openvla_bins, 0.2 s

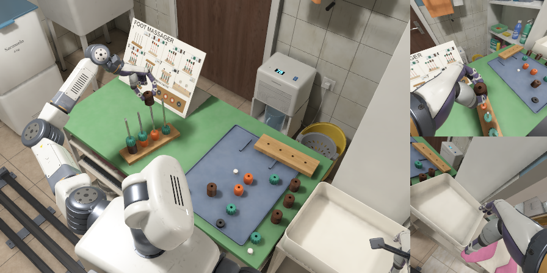R 482 311 938, 0 65 76, 48 -67 57, 96, tips 15 -12 123, 21 106 124, 4 106 125, -13 107 122, -28 104 102. L -207 -153 1337, 32 85 41, -77 48 -41, 28, tips 15 -24 124, 24 -66 125, 6 -68 125, -10 -43 56, -22 -42 51. Base. Camera 1186, 0 -65 -76

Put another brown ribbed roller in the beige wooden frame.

128 128 128 128 128 128 255 128 128 128 128 128 128 128 128 128 128 128 128 128 128 128 129 130 130 131 125 130 36 128 128 128 128 128 128 128 128 128 128 128 128 128 128 128 128 128 128
